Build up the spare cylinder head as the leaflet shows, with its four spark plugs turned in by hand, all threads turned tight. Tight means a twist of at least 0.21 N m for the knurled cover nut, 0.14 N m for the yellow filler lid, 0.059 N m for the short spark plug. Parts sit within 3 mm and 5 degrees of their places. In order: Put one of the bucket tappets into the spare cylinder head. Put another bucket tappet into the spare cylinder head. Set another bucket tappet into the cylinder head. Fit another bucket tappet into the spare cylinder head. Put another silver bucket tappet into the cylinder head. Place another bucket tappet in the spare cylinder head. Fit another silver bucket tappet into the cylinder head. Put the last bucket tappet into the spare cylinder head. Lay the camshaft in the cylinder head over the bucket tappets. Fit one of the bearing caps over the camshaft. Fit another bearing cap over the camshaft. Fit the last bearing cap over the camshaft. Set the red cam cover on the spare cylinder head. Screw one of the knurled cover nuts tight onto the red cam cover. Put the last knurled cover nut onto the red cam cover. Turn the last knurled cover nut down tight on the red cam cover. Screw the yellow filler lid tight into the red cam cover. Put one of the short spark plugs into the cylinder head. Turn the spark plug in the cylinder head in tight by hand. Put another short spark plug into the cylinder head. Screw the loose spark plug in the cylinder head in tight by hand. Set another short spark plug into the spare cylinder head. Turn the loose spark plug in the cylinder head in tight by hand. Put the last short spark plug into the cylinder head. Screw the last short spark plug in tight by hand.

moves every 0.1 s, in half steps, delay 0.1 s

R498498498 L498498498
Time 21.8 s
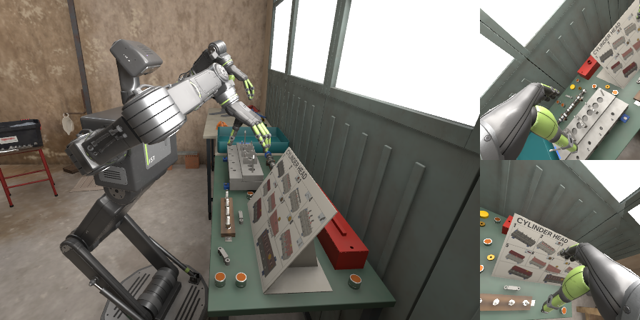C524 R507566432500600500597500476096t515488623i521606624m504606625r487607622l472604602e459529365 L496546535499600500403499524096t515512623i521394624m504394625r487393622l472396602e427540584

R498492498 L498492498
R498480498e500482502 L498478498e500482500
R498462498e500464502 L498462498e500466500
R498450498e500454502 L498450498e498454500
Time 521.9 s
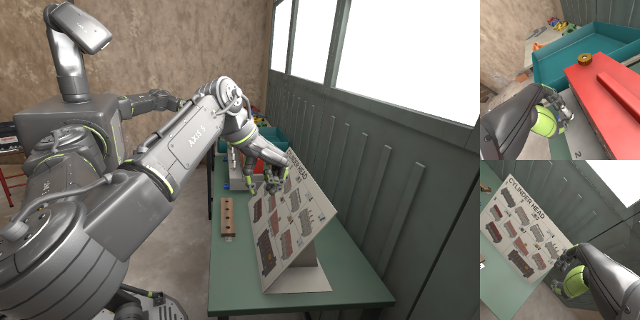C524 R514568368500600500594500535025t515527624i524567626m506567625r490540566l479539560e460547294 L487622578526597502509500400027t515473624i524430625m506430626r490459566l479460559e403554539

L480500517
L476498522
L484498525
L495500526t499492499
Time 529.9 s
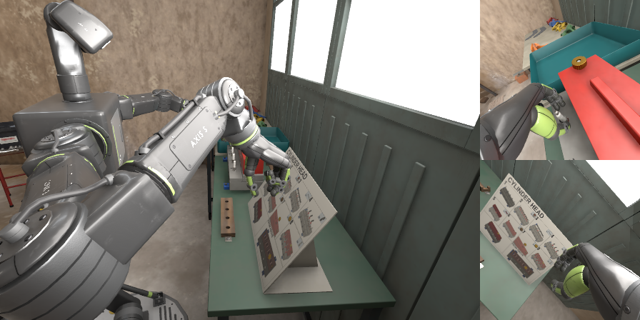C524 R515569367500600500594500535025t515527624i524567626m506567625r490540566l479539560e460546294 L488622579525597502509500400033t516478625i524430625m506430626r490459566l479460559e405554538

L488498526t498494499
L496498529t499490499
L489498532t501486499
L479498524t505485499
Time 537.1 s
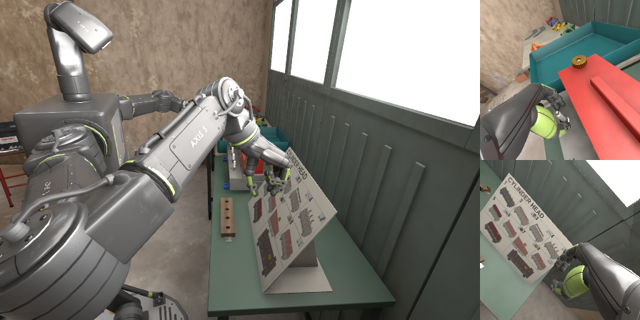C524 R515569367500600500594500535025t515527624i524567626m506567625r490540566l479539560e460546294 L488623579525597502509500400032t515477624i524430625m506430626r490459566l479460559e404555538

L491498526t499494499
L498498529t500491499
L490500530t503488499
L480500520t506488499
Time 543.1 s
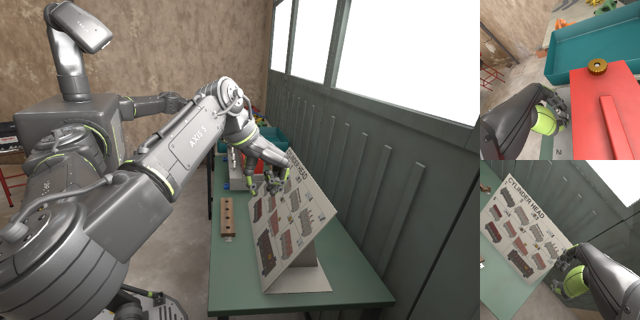C524 R514568368500600500594500535025t515527624i524567626m506567625r490540566l479539560e460546294 L488623577526597502543490410013t515469625i524441625m506441626r490459566l479460559e414555535

L499498502510536500500t500498500i499500500m500502499
L497496500510536500500t501490498i499503498m500506498r500500499l500500499
L498496499510536500500t501486496i499504497m500507497r500500497l500500497
L497496500510536500500t501486496i499505498m499506497
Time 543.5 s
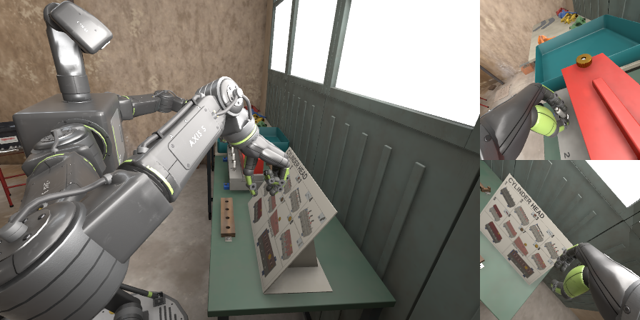C524 R514568368500600500594500535025t515527624i524567626m506567625r490540566l479539560e460546294 L488623577526597502521497402013t515470624i524443626m506441625r490459566l479460559e407555538

L497496500510534500500t500485495i499506498m499507497r500500497e471490508
L497496500510534500500t499483494i499507497m499508496r500500497l501499498
L496496502510534500500t499481493i498509497m500508496l501499498
L496496502510536500500t499478492i498510496m500509496r500500497l501499498
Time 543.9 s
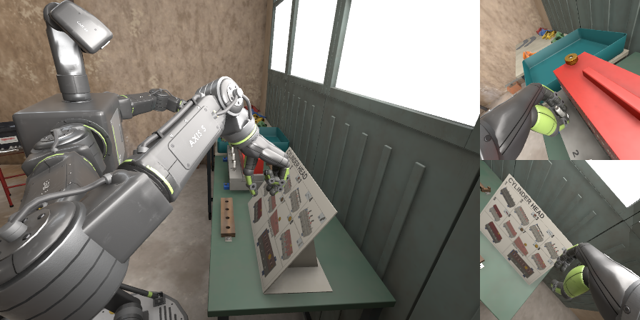C524 R514568368500600500594500535025t515527624i524567626m506567625r490540566l479539560e460546294 L488623576526597502491505401009t517467624i524443625m506444625r490459562l479460556e400554540

L498496503510536500500t498476491i498511496r500500497l500500498
L499496502510532500500l500500498
L499496502506520499500t496476490m500509495r500499497l500500498
Ll500499498
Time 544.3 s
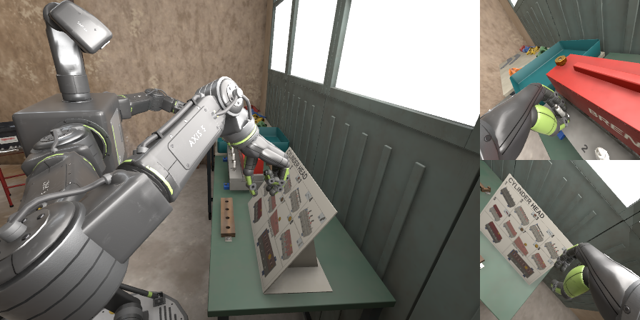C524 R514568367500600500594500535025t515527624i524567626m506567625r490540566l479539560e460546294 L488623576526597502466511407008t519467624i524442625m506445625r490459559l479459553e395554541

hold
hold
L499494502t497488496i498506498m500504498
Lt501500500i500500501m499500500l500501501
L499494502500500500500t500502500i500498500m500498500
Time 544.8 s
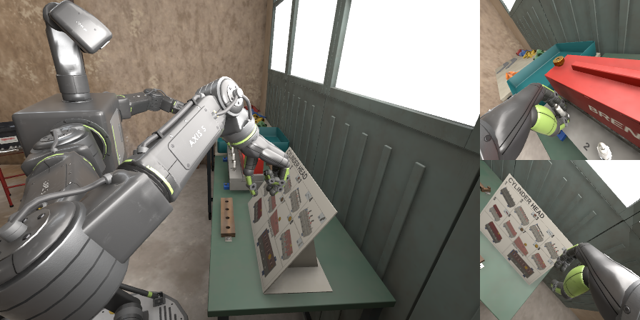C524 R514568368500600500594500535025t515527624i524567626m506567625r490540566l479539560e460546294 L488623576526597502462512408008t519467624i524442625m506444625r490459557l478458551e394554541

Lt500504500i501496500m500495500
Lt498508500i500490499m501487500r500501502l500500502
Lt497509500m500488500
Lt496505500r500501506l501501505
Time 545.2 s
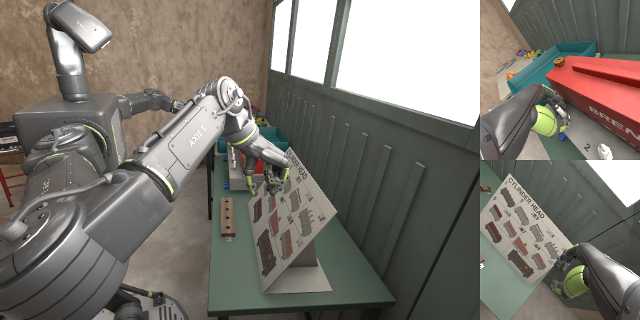C524 R514568368500600500594500535025t515527624i524567626m506567625r490540566l479539560e460546294 L488623577526597502462512408018t519472624i525438625m506439625r490459557l478459552e394554541

Lt497501500r500501504
L498498499496482499500l500500503
L498500499486450499500r500500502l500500502
L500500497478426499500t500499500r500500502l500500502e559498485
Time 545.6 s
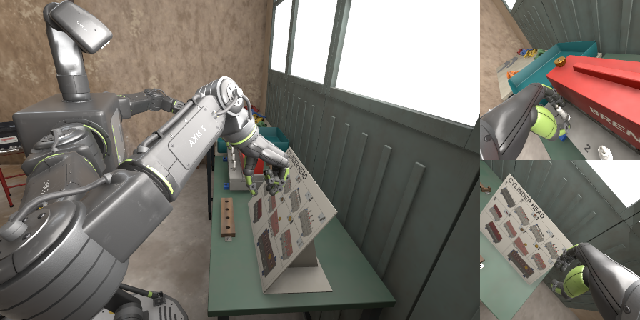C524 R514568368500600500594500535025t515527624i524567626m506567625r490540566l479539560e460546294 L488623577526597502467511406031t515477624i524431625m506431625r490460562l479460557e395554541

L501498496478420499500l501501502
L500496497478418499500r500500502
L497500498478418499500
L497500498483436500500r500500502
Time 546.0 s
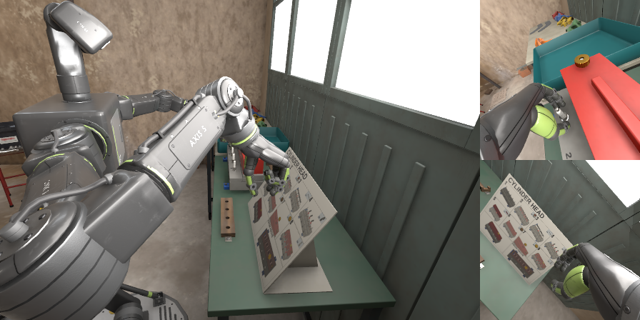C524 R514568368500600500594500535025t515527624i524567626m506567625r490540566l479539560e460546294 L488623577526597502516497401030t515476624i524431625m506431625r490460564l479461559e408555537

L498498496490466500500
hold
L497498500500498500500
hold
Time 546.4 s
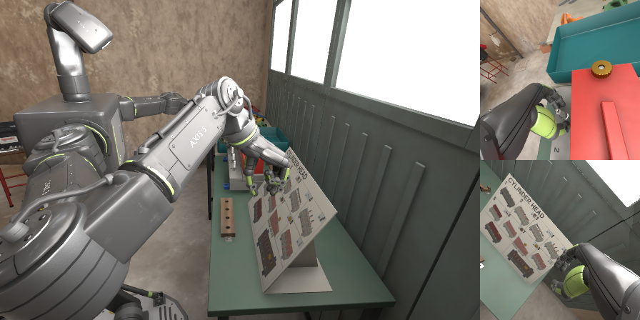C524 R514568367500600500594500535025t515527624i524567626m506567625r490540566l479539560e460546294 L488623576526597502553487416030t515476624i524431625m506431625r490460566l479461559e416556533

hold
hold
L496498505504514501500
L493498512508528503500e477490510
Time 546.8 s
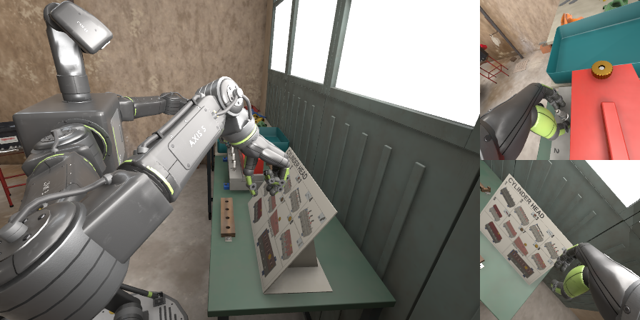C524 R514568368500600500594500535025t515527624i524567626m506567625r490540566l479539560e460546294 L488623577526597502552488415030t515476624i524431625m506431625r490460566l479461559e416556533

L485498516509532502500
L481496516510534500500
L481496518510534500500
L488496523509532502500t498495499
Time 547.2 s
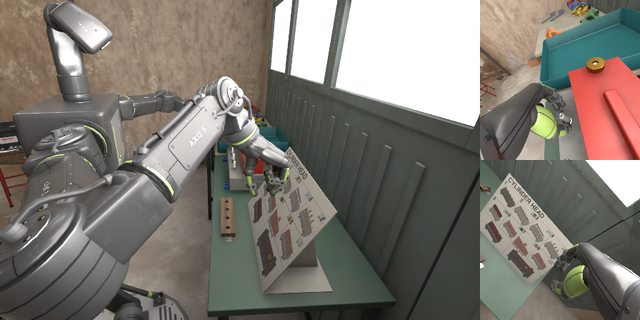C524 R514568367500600500594500535025t515527624i524567626m506567625r490540566l479539560e460547294 L486623579525597502529495404035t517481625i524431625m506431625r490460566l479461559e409555537

L494496528509528502500t497492499
L498498533507524500500t496488498
L482498537506512499500t496483498
L467500530t496477497
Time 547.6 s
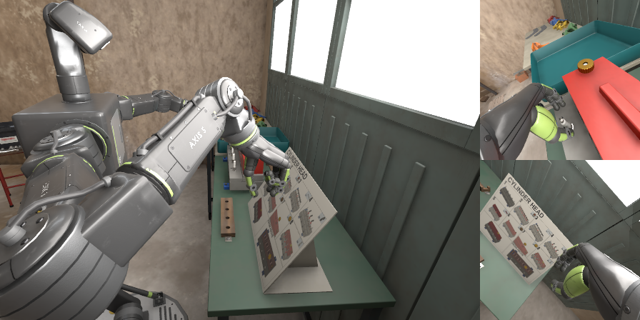C524 R514569367500600501594500534025t515527624i524567626m506567625r490540566l479539560e460547294 L487622583526597501509499400046t517492625i524431625m506431625r490460566l479461559e405555538

L466500489t495471497
L477502450t493466496e482490507
L521502458t500487498
L545498494t502505501
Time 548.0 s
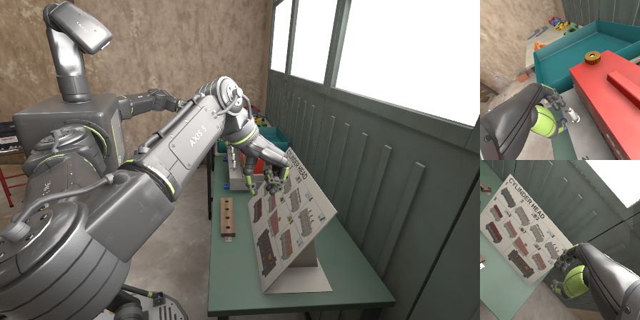C524 R514568368500600500594500535025t515527624i524567626m506567625r490540566l479539560e460547294 L483623578526597503509500400019t512465622i524431625m506431625r490460566l479461559e399554540

L526496512t502511502
L499496512t508511503
L488500513t511508502
L490500517t512507502
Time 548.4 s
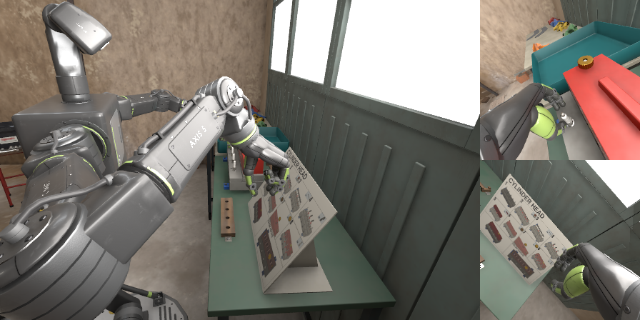C524 R514568368500600500594500535025t515527624i524567626m506567625r490540566l479539560e460547294 L486622580525597503510501400026t508472623i524431625m506431625r490460566l479461559e404554539

L500500520t511504501
L504498521t510501501
L495496524t511498500
L481496518t512494500
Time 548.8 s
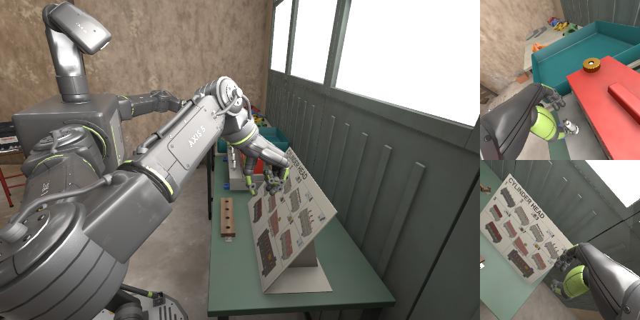C524 R514568367500600500594500535025t515527624i524567626m506567625r490540566l479539560e460547294 L485623585525597502509500400039t511485625i524431625m506431625r490460566l479461559e404555539

L483498472t511491499
L495498426t503494499e486488505
L525496446t499500500
L544494491t497502501
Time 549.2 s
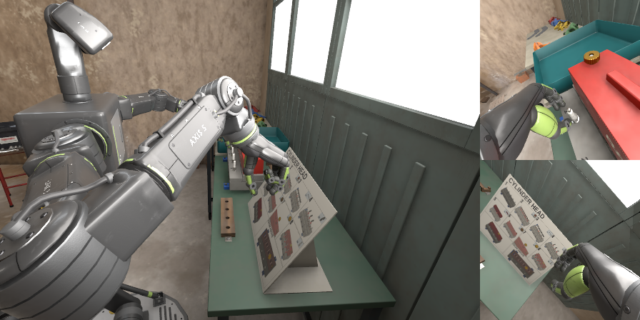C524 R514568368500600500594500535025t515527624i524567626m506567625r490540566l479539560e460547294 L483623578526597503509500400028t522474624i524431625m506431625r490460566l479461559e400554540

L523498512t494501500
L491500516t495501500
L476498519
L476498522500498500500t496498500
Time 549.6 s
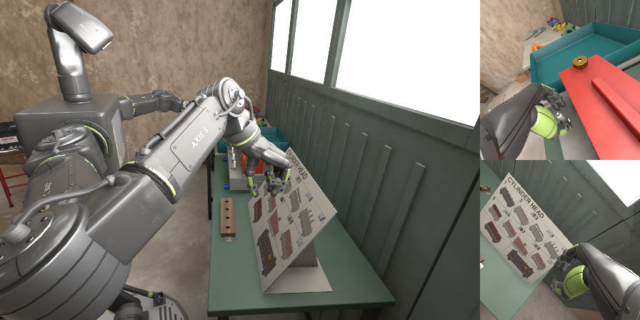C524 R515569367500600500594500535025t515527624i524567626m506567625r490540566l479539560e460547294 L488623580526597503509500400033t518479625i524431625m506431625r490460566l479461559e405554538

L482500527497486500500t495494499
L487502530493474502500t493490498
L475502534492468501500t492484498
L460502527492468501500t494479497
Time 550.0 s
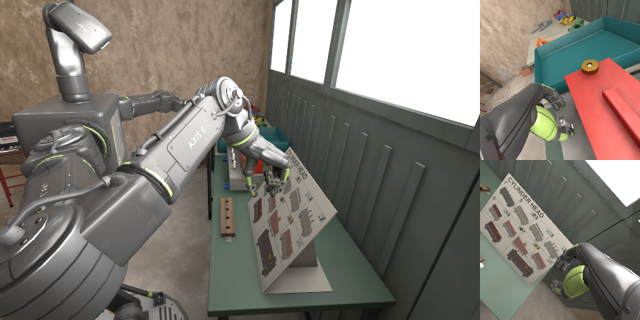C524 R514568367500600501594500534025t515527624i524567626m506567625r490540566l479539560e460547293 L487623583525597502520496402045t517492625i524431625m506431625r490460566l479461559e407555538

L458504486493466502500t494473497
L469504444494466501500t494467496e502490501
L508504456493468500500t495472495
L548494486493472500500t502499500
